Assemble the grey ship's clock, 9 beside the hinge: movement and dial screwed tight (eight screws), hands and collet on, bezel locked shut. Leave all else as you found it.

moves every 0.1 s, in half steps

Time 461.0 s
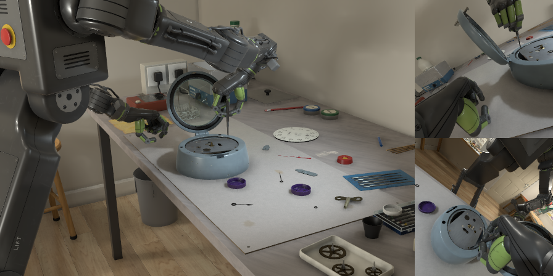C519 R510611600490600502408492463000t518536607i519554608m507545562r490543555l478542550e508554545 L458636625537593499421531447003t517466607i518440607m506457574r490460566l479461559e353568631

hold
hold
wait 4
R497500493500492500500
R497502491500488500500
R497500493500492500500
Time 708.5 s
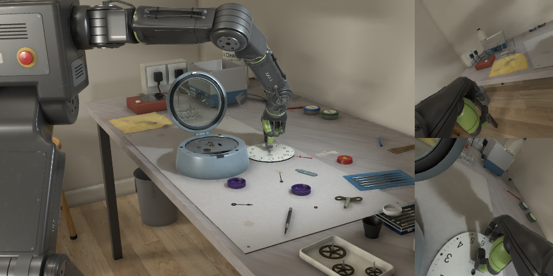C519 R541641620497600498502502600019t516523607i517571608m507543574r490541566l479539560e512543552 L369629670534593514449531420003t517466607i518440607m506457574r490460566l479461559e269568629

hold
hold
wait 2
R498500499
R498502499
R498502499
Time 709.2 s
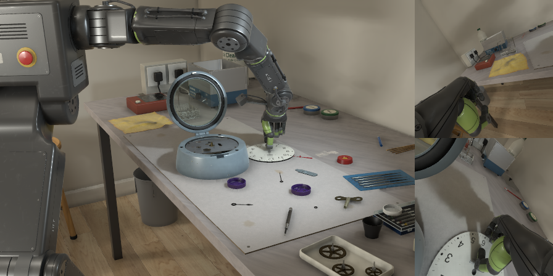C519 R541642620497600498502502600019t516523607i517571608m507543574r490541566l479539560e512543552 L369629670534593514449531420003t517466607i518440607m506457574r490460566l479461559e269568629

R498502499
R497502501e498510496
R497498501e499500497
Re502496504
Rt501499500
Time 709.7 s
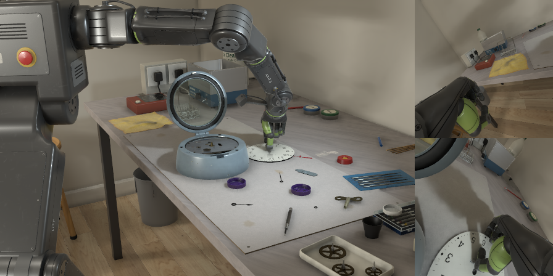C519 R541642620497600498502502600019t516523606i517571608m507543574r490541566l479539560e513543552 L369629670534593514449531420003t517466607i518440607m506457574r490460566l479461559e269568629

hold
R498498499
hold
Rt500500501
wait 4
Rt500499501
hold
hold
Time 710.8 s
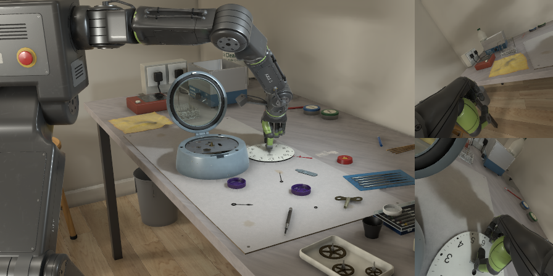C519 R541642620497600498502502600020t517523607i517571608m507543574r490541566l479539560e512543552 L369629670534593514449531420003t517466607i518440607m506457574r490460566l479461559e269568629

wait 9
Rt499500500
hold
hold
hold
hold
R499498502
R498498503t500499500
hold
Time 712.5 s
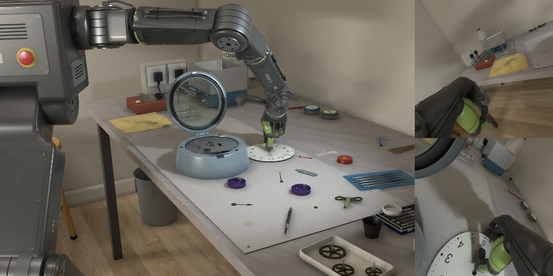C519 R541642620497600498502502600020t516522606i517571608m507543574r490541566l479539560e513543552 L369629670534593514449531420003t517466607i518440607m506457574r490460566l479461559e269568629

R496500502
R497502501
Rt501500501
hold
hold
Rt501504501i501494500
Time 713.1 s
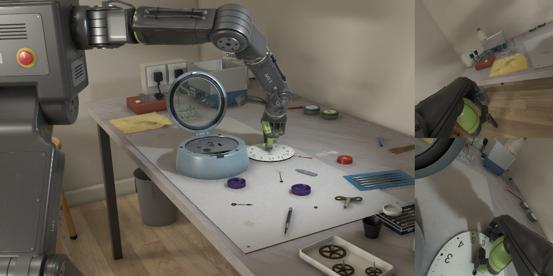C519 R541643620497600498502502600019t517523606i517570608m507543574r490541566l479539560e513543553 L369629670534593514449531420003t517466607i518440607m506457574r490460566l479461559e269568629

hold
Rt501504501i501494500
Rt500503500i500500499
Rt500503500
Rt500499500i500497499
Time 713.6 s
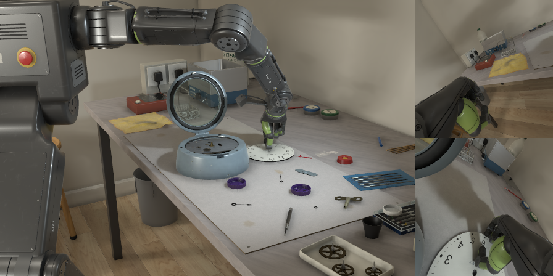C519 R540643620497600498502502600014t517527606i517568608m507543574r490541566l479539560e513543553 L369629670534593514449531420003t517466607i518440607m506457574r490460566l479461559e269568629

R497500501t500502499i501491497m500500497r500500498l500501498
Rt500507498i502487495r500500497l501500497
Rt501509497i502488495m500500497l501500497
Rt500510497i502487495m500500497r500500497l501501497
Rm500500497r500500497l501500497
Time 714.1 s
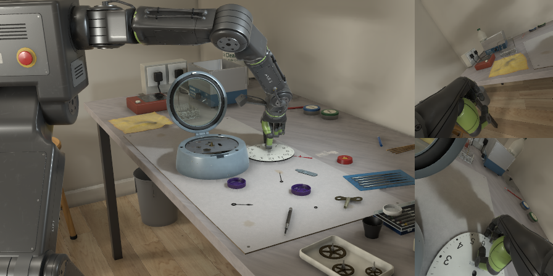C519 R540643620497600498502502600014t517526606i517566608m507544570r490541562l479540556e513543553 L369629670534593514449531420003t517466607i518440607m506457574r490460566l479461559e269568629

Rm500500497r500500497l500500498
Rm500500497r500500497l500500498
hold
Rt501510496m500500497r500501497l500501498
hold
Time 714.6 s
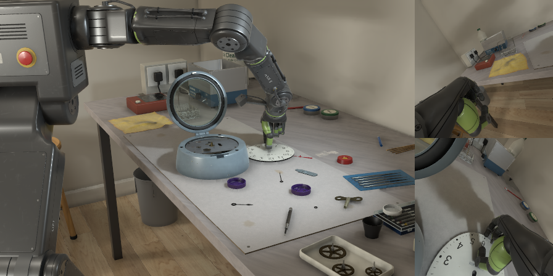C519 R540643620497600498502502600014t517526606i517566609m507544565r490541558l479540552e513543553 L369629670534593514449531420003t517466607i518440607m506457574r490460566l479461559e269568629

hold
R497498501m500501498r499501499l500501499
R497496501
R498492499
R498488499
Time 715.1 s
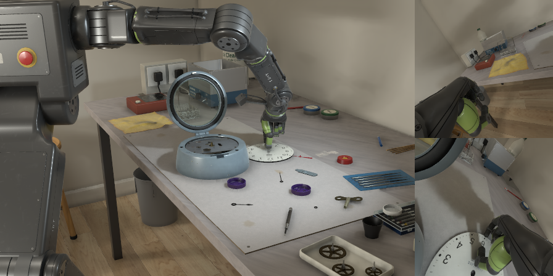C519 R540642620497600498502502600014t518526607i517565609m507545563r490542556l478541551e513543552 L369629670534593514449531420003t517466607i518440607m506457574r490460566l479461559e269568629

R497484501
R497480501500498500500
R496470499500492500500
R493458500500484500500
R492450502500480500500
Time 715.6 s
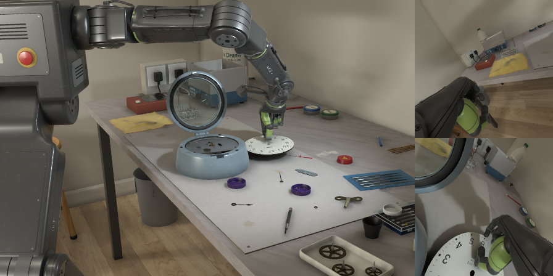C519 R540634620497600498493502600014t518526607i517565609m507545563r490542556l478541551e512540550 L369629670534593514449531420003t517466607i518440607m506457574r490460566l479461559e269568629

R492448502500480500500
R490450501500480500500
R487452498499478502500
R481460492499474502500
R475470483500470500500
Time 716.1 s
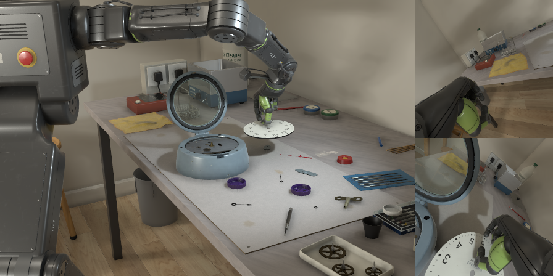C519 R536623619497600497472502596014t518526607i517565609m507545563r490542556l478541551e510538546 L369629670534593514449531420003t517466607i518440607m506457574r490460566l479461559e269568629

R468482476500468500500
R463492473500468500500t499510495r500501499l500501500
R462498470500470500500
R462498470499470502500
R464498471499470502500
